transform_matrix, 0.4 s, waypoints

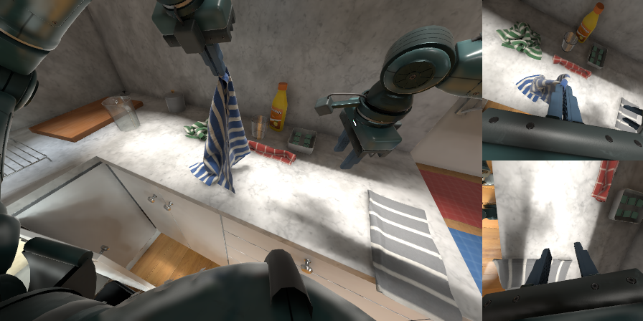R 443 -158 1114, 26 -4 -96, 95 17 25, 40. L 472 143 1277, 58 -11 -81, -6 -99 9, 4. Base. Head 12 42. Camera 111 17 1358, 73 15 -67, 21 -98 0
right matrix: -0.152 0.952 0.264 0.443 0.985 0.168 -0.040 -0.158 -0.082 0.254 -0.964 1.114; gripper: 0.040
left matrix: 0.811 -0.062 0.581 0.472 0.005 -0.994 -0.113 0.143 0.584 0.095 -0.806 1.277; gripper: 0.004
base: 0.000 0.000 0.000
head: 0.209 0.733

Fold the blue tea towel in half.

right matrix: -0.152 0.952 0.264 0.443 0.985 0.168 -0.039 -0.158 -0.082 0.254 -0.964 1.114
left matrix: 0.736 -0.206 0.645 0.469 -0.150 -0.978 -0.142 0.111 0.660 0.008 -0.751 1.312
head: 0.211 0.733
